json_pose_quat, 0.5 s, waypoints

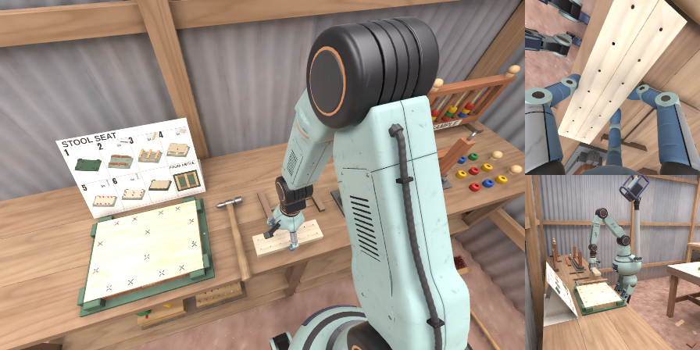R 342 20 845, 0 0 -100, 100 0 0, 57, tips 0 -56 147, 20 18 144, -21 18 144. Base. Head -16 51. Camera 43 189 1555, 61 -18 -78, -28 -96 0
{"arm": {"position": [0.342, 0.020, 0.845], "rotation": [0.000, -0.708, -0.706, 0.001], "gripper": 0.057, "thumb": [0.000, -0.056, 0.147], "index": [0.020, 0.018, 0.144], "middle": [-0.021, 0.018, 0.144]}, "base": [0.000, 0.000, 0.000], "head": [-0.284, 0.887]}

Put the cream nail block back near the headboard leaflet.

{"arm": {"position": [0.342, 0.020, 0.856], "rotation": [0.002, -0.708, -0.706, 0.002], "gripper": 0.042, "thumb": [0.000, -0.028, 0.143], "index": [0.010, 0.006, 0.138], "middle": [-0.010, 0.005, 0.138]}}
